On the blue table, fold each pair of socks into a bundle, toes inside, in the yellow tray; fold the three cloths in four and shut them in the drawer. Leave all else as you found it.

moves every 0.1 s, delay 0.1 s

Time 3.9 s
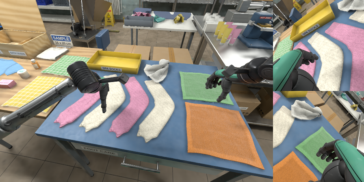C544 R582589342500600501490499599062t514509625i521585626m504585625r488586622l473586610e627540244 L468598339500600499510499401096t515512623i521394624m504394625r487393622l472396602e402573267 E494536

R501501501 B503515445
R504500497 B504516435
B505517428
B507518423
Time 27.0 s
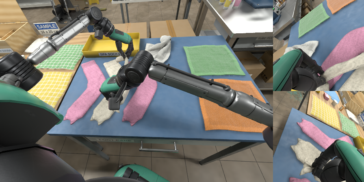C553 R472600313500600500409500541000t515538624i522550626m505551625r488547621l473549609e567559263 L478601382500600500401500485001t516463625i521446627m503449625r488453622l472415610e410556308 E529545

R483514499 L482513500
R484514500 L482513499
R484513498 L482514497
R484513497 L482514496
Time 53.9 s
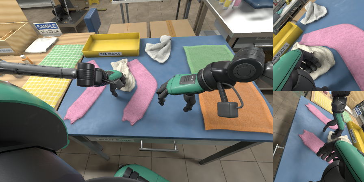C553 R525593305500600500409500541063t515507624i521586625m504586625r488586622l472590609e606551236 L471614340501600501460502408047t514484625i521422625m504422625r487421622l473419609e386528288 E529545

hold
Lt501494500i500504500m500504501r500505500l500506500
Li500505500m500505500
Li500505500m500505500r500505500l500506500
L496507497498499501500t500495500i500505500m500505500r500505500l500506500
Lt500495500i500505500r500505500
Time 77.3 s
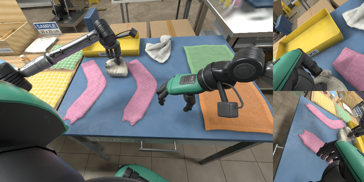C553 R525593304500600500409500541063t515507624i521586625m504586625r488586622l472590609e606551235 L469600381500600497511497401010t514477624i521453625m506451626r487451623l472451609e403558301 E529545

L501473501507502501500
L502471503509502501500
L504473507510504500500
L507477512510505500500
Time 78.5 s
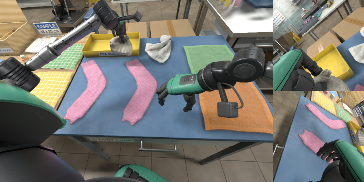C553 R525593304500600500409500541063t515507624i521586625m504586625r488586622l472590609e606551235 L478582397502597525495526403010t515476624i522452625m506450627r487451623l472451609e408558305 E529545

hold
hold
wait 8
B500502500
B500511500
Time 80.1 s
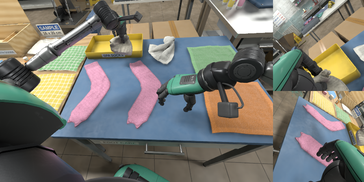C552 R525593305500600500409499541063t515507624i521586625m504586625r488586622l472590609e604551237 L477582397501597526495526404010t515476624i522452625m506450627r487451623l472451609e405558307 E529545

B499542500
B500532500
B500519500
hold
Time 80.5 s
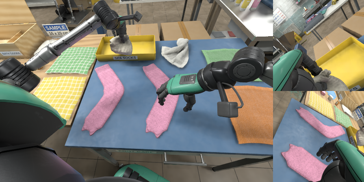C553 R526593304500600500409500541063t515507624i521586625m504586625r488586622l472590609e607551235 L478582397502597525495525403010t515476624i522452625m506450627r487451623l472451609e409558305 E529545

hold
hold
hold
hold
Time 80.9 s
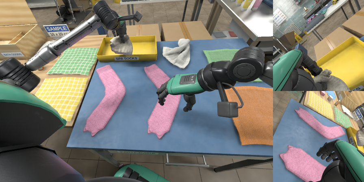C552 R525593305500600500409500541063t515507624i521586625m504586625r488586622l472590609e606551236 L477582397501597526495526403010t515476624i522452625m506450627r487451623l472451609e407558306 E529545

L498501499
hold
hold
hold
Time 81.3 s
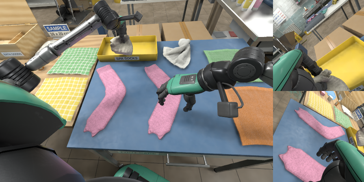C553 R525593305500600500409500541063t515507624i521586625m504586625r488586622l472590609e607551235 L478582397502597525495526403010t515476624i522452625m506450627r487451623l472451609e408558305 E529545

hold
hold
hold
hold
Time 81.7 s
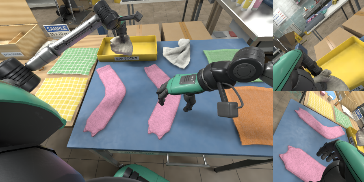C553 R525593305500600500409500541063t515507624i521586625m504586625r488586622l472590609e606551236 L478582397502597526495526403010t515476624i522452625m506450627r487451623l472451609e408558305 E529545

hold
L496501502501500500500
L493501506
L489501511502500500500
L487500515503500500500
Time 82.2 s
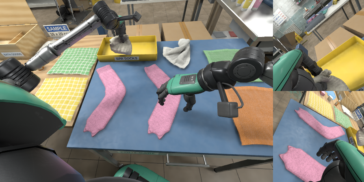C553 R525593305500600500409500541063t515507624i521586625m504586625r488586622l472590609e606551236 L476582400501596527495527404010t515476624i522452625m506450627r487451623l472451609e408558305 E529545

L485501518504500500500
L485502520504500499500
L484504521504500499500
L484504521504500500500
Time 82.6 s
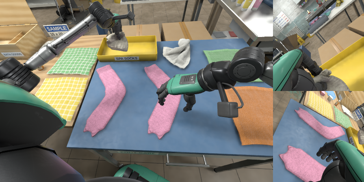C553 R525593305500600500409500541063t515507624i521586625m504586625r488586622l472590609e606551236 L470583409502595532495532405010t515475624i522452625m506450627r487451623l472451609e408558305 E529545

L484505520504500500500
L485508519505500500500
L486512518505500500500
L488517515504500499500
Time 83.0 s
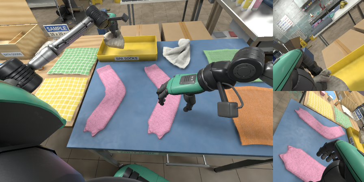C553 R525593305500600500409500541063t515507624i521586625m504586625r488586622l472590609e606551236 L464586418502593537495537407010t515475624i522451625m506450627r487451623l472451609e410559306 E529545

L491521510
L493525507502500500500
L495526505502500500500
L497527505502500500500
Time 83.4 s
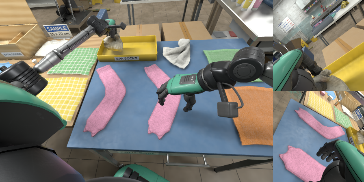C553 R525593305500600500409500541063t515507624i521586625m504586625r488586622l472590609e606551236 L461596423503592539494540408010t515475624i522451625m506450627r487451623l472451609e412563306 E529545

L498526506
L499524507
L499521508
L500518507
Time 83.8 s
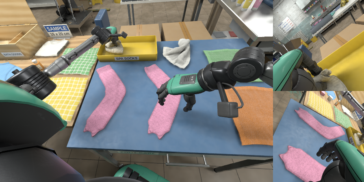C553 R525593305500600500409500541063t515507624i521586625m504586625r488586622l472590609e606551236 L461607428503591540494540409010t515475624i522451625m506449627r487451623l472451609e417566307 E529545

L500514504
L500511501
L499509499
hold
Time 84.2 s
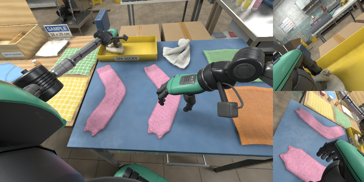C552 R525593305500600500409500541063t515507624i521586625m504586625r488586622l472590609e606551236 L461609429502591541494541409009t515474624i522450625m506449627r487450623l472451609e420567309 E529545

hold
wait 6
L498504498t504460483
L498501498t503469489i498514493m499507494r500497500l499494501
L498499498t501489497i499493499m498490498r499482501l498482502e510497507
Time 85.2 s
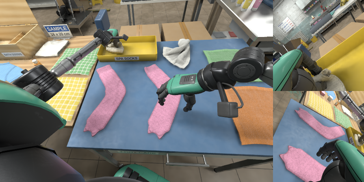C553 R525593305500600500409500541063t515507624i521586625m504586625r488586622l472590609e606551236 L461608429502591540494540409011t515473624i518448626m505447627r487447623l472447610e420567308 E529545

L499497498t500506501i501480501m499481500r499474500l499475500e510496507
L498497498t501511501i503478499m500480498r501483498l501482499
Lt500514501i502480498m500483498r502492498
Lt500511500i501491499m500492499r501496499l501494499
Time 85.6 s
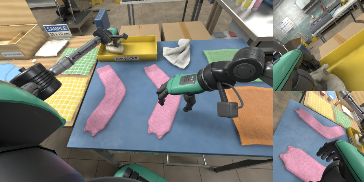C553 R525593305500600500409500541063t515507624i521586625m504586625r488586622l472590609e606551236 L461608429502591540494540409040t515480624i521425625m504425625r487427622l472426610e419566308 E529545

Lt500508500i500498500m500498500
Li500502501m500502500
hold
Lt500503500i500501500m500501500
Lt500502500
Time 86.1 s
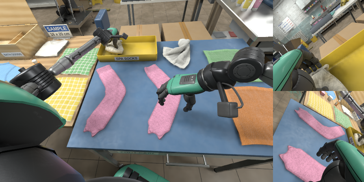C553 R525593305500600500409500541063t515507624i521586625m504586625r488586622l472590609e606551236 L461607429502591540494540409045t515484624i521424625m504424625r488423622l472422609e419566308 E529545

hold
Lt500501500
Lt500501501
Lt500501501
Lt500501501
hold
R498501499t500504500i500497500m500497500r500497500l500498500 L499500498t500501500
R492501499t500506500i500495500m500495500r500495500l500493500 L499495498t500501500
R485501498t500506500i500495500m500495500r500495500l500490500 L499489497
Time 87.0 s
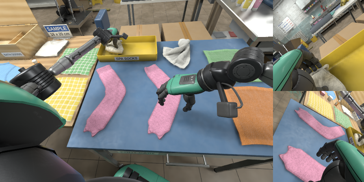C553 R523593305500600500409500541056t515512624i521582625m504582625r488582622l473584609e606551236 L461606429502591540494540409045t515484625i521424625m504424625r488423622l472422609e419566308 E529545

R475500498t500505500i500495500m500495500r500495500l500496500 L499481496499500500500
R467500498t500504500i500495500m500495500r500495500l500497500 L498476494498499500500t500499500
R461501498t500499500i500499500m499500500r500497500 L498475492498500500500
R458501497500500499500t501509499i500495499m500498499 L497479489497501500500
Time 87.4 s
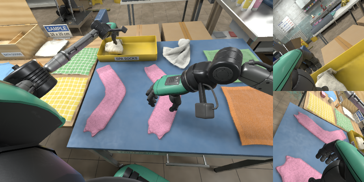C553 R509593304500600500409500541048t515515624i521578625m504578625r488577622l472579609e600552244 L461596427502593538494538408044t515483625i521424625m504424625r488423622l472422609e416562308 E529545

R456501496t500501500i500498500m500498500 L495484484496503500500
R457502495t500506500i500496500e474501524 L494490479495507500500
R461503495t500498501i500501501e477501519 L493494475494512500500
R466503495i500501500 L491495474494514501500
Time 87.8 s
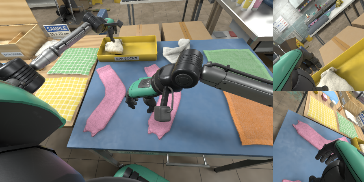C553 R494594303501600500409501541041t515520624i521575625m504576625r488577622l472579609e589552254 L459592419505595531485532406044t515483625i521424625m504424625r488423622l472422609e408557305 E529545

R471502496t500498500 L491496474495515501500
R475503496 L491498474495515501500
R477503496 L491498476495515501500
R478503496 L491499476495516502500
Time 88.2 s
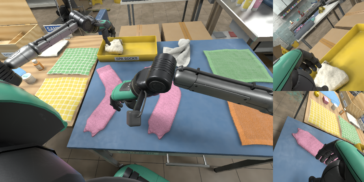C553 R482594302501600500409501541043t515518624i521576625m504576625r488577622l472579609e581553259 L456591409509597523464524410044t515483625i521424625m504424625r488423622l472422609e399550300 E529545

R478503496 L491499477495516502500
R478504496 L491499477496515502500
R478505496 L491500477496515502500
R477504496 L492502477496515503500
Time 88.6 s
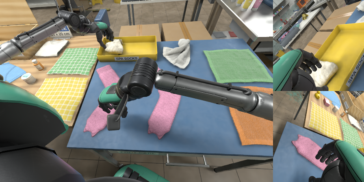C553 R473596301501600500409501541043t515518624i521576625m504576625r488577622l472579609e573554263 L454590400510598514443517420044t515483625i521424625m504424625r488423622l472422609e393545297 E529545

R477504497 L492503478496516503500
R478505497 L493505479496516502500
R479506497 L492507479497515502500
R480506497 L493509478497515503500
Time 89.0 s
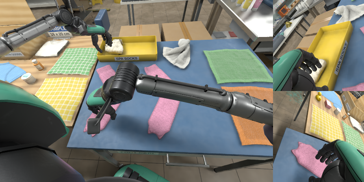C553 R464598300501600500409501541043t515518624i521576625m504576625r488577622l472579609e565555265 L451592391508599507426511434044t515483625i521424625m504424625r488423622l472422609e391542294 E529545

R480506496e486501504 L493510479497516504500
R481507497 L493512480497516503500
R483507498 L493515481498515503500
R484507497 L493515481499515503500
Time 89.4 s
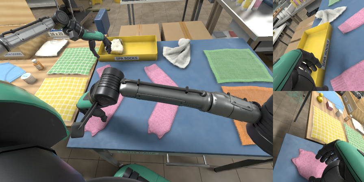C553 R455600299501600500409501541043t515518624i521576625m504576625r488577622l472579609e558555267 L449597382504600502411504455044t515483625i521424625m504424625r488423622l472422609e391541294 E529545

R487507497 L494514483499514503500
R489506497 L495512485499512503500
R493505498 L497509489499508502500
R495503498 L497507492499505501500
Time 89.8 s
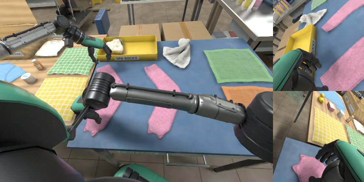C553 R451602299501600500409501541043t515518624i521576625m504576625r488577622l472579609e554556267 L448602378500600500405500469044t515483625i521424625m504424625r488423622l472422609e391543294 E529545

hold
L498501496500501500500
hold
hold
hold
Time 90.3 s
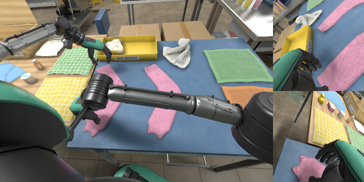C553 R450602299500600500409500541043t515518624i521576625m504576625r488577622l472579609e553556267 L448602377500600499404500471044t515483625i521424625m504424625r488423622l472422609e391543294 E529545

hold
L499501497
R500501498
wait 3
R500504499 L498503497e508509507
R500507498 L498507497
R499511498e501512495 L498511498501501500500
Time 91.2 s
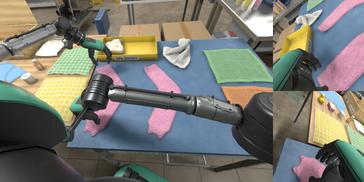C553 R451604299500600500409500541043t515518624i521576625m504576625r488577622l472579609e554557267 L448604378500600500404500471044t515483625i521424625m504424625r488423622l472422609e391543294 E529545

R498515497e499520493 L498516498
R498517497e499519493 L498518499500501500500
R498518497e499518492 L498518499500501500500
R498517498e499517492 L499517499
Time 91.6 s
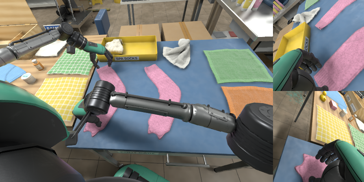C553 R450610298500600500409500541043t515518624i521576625m504576625r488577622l472579609e552564264 L447611378500600499404500473044t515483625i521424625m504424625r488423622l472422609e393547295 E529545

R499515497e499514493 L498514499501501500500
R499511497e501509495 L498511498
R499507498 L498507498500501500500
hold
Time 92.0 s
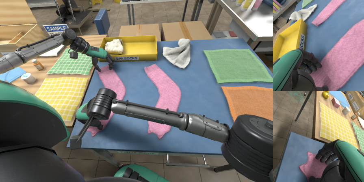C553 R449614298500600500409500541043t515518624i521575625m504575625r488577622l472579609e551568262 L447615379500600500403500474044t515483625i521424625m504424625r488423622l472422609e394550296 E529545

Rm500501501
L498505498
Ri501501501m500502501
Rt500503500i501498500m500498500r500497500l500498500 Lt500496499i500502500m500502500r500503500l500503500
Rt500505500i500496500m500496500r500495500l500496500 Lt500494500i500505500m500505500r500506500l500506500
Ri500495500r500495500l500496500 Lt500495500
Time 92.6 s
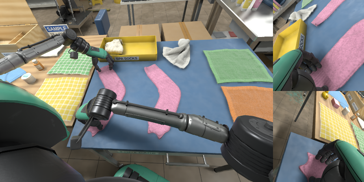C553 R449614298500600500409500541040t515519624i521574625m504574625r488574622l472577609e551568262 L447615379500600500403500475040t515481624i521425625m504426625r488426622l472425609e394550296 E529545

Rt500505500i500496500m500496500r500495500l500496500 Lt500496500i500504500m500504500r500506500l500505500
R500505499i500496500m500496500r500495500l500496500 Lt500496500i500504500m500504500r500506500l500505500
Rt501504500i500496500m500496501r500495500l500496500 Lt500496500i500504500m500504500r500506500l500505500
Rt501505500i500496500m500496501r500495500l500495500 Lt500496500i500504500m500504500r500506500l500505500
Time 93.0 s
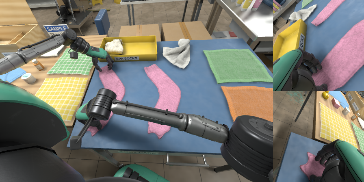C553 R449614298500600500409500541031t514523624i521569625m504568625r488568622l472572609e551568262 L447615379500600500403500475031t515477624i521430625m504431625r488434622l472432609e394550297 E529545

Ri500496500m500496500r500495500l500495500 Lt500495500i500504500m500504500r500506500l500505500
Rt500505500i500496500m500495500r500495500l500495500 Lt500495500i500504500m500504500r500506500l500505500
Rt500505500i500496500m500496500r500495500l500495500 Lt500495500i500504500m500504500r500506500l500505500
Rt500505500i500496500m500496500r500495500l500494500 Lt500494500i500504500m500504500r500506499l500505500
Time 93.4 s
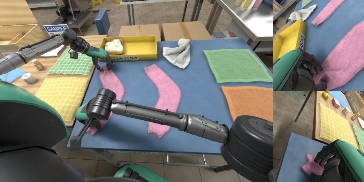C553 R449614298500600500409500541021t515527625i521564625m504562625r488562622l472565609e551568262 L447615379500600500403500475023t514473625i521435625m504436625r488442622l472438609e394550297 E529545

Rt500505500i500496500m500496500r500495500l500494500 Lt501494500i500504500m500504500r500506499l500505500
Rt500506500i500496500m500496501r500495500l500494500 Lt501494499i500504500m500504500r500506500l500505500
Ri500496500m500496500r500495500l500494500 Lt501494499i500504500m500504500l500505500
Rt501506500i500496500m500495500r500495500l501494500 Lt500495500i500504500m500504500r500505500l500505500
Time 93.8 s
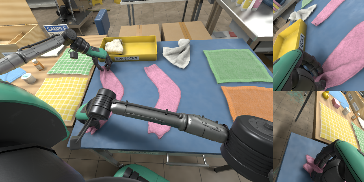C553 R449614298500600500409500541012t514532625i521560625m504558625r488556622l472559609e551568262 L447615379500600500403500475013t515468624i521439625m504441625r487448622l472444609e394550297 E529545

Rt500506499i500495500m500495500r500495500l501494500 Li500504500m500504500r500504500l500505500
Rt500507499i500495500m500496500r500494500l500494500 Lt500496500i500504500m500504500l501505500
Rt500506500i500495500m500495500r500495500l500495500 Lt500495500i500504500m500504500
Rt500505500i500495500m500496500 Lt500495500i500504500m500504500
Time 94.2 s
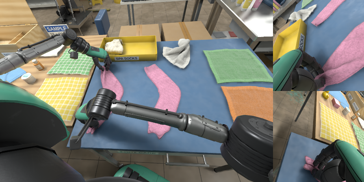C553 R449614298500600500409500541001t515537625i521554626m504552625r488549622l472550610e551568262 L447615379500600500403500475003t515463625i521445625m504446625r487453622l473450609e394550297 E529545

Rt500501499i500494499m500495500 Lt500494500i500504500m500505500l500501500
Rt500501499i500493498m500495499 Lt500499500i500505500m500505500
Rt502519494i499491497m501496498 Lt500499499i500506499m500506499
Rt504534486i498485493m501493496 Lt500496499m500502499
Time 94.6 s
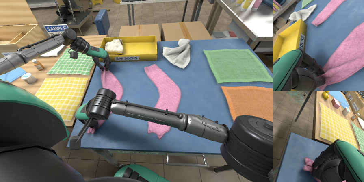C553 R449614298500600500409500541000t515535625i521550626m503549626r488547622l472549610e551568262 L447614379500600500403500475001t515464626i521447626m504449626r487453622l473451609e394550297 E529545

Rt506544477i498480489m501490494 Lt501479493i499509496m501505497
Rt505543477i496479489 Lt504465485i498516492m501508495
Ri495486492m502488494 Lt505456476i497522489m501512493
Rt506532481i497484492
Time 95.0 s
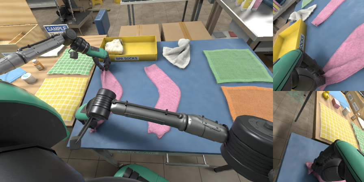C552 R449614298500600500409500541000t514547622i522546624m501552626r488547622l472549610e551568262 L447615379500600500403500475000t515462625i521447626m504449626r487453622l473451609e394550297 E529545

Ri497483491 Lt506458477
hold
Lt505458477
hold
Rt507531481m504486493 Lt505458477
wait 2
R501503500 L499502497
R501499500 L499498497
R502493500 L500491498
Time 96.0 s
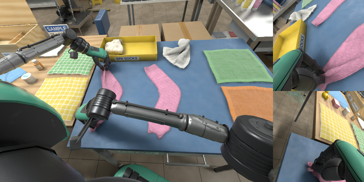C553 R450614298500600500409500541000t513550621i522547624m501553627r488547622l472549610e552568262 L447614378500600500403500475000t516461625i522446626m504449626r487453622l473451609e394549296 E529545

R502486499 L501484497
R502481499 L501480496
R502480499 L501479496
R501482499 L501481497
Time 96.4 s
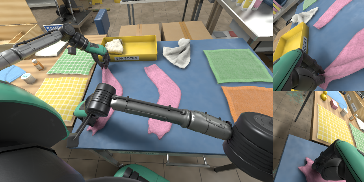C553 R451606298500600500409500541000t513550621i522546624m501553627r488547622l472549610e553565263 L449606378500600500403500475000t516461625i522446626m504450625r487453622l473451609e393546296 E529545

R501485499 L500484497
R501489499 L500489497
R501493499 L499493497
R500497499 L499497497
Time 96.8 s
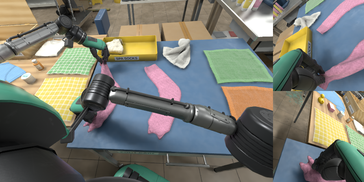C553 R451601298500600500409500541000t513550621i522546624m501553627r488547622l472549610e553563264 L449601378500600500403500475000t516461625i522446626m504450625r487453622l473451609e392544295 E529545

hold
hold
hold
hold
R501497499e505495502 L499496497
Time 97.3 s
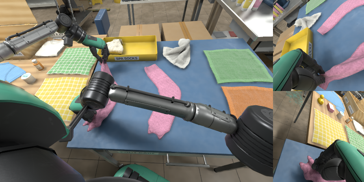C553 R451600298500600500409500541000t513550621i522546624m501553627r488547622l472549610e553563264 L449600378500600499403500475000t516461625i522446626m504450625r487453622l473451609e392544295 E529545

R502491499e507488504 L501491496
R503485499e508482506 L503485496
R505481499e510478507 L505480495
R508479499e513475506 L508477495
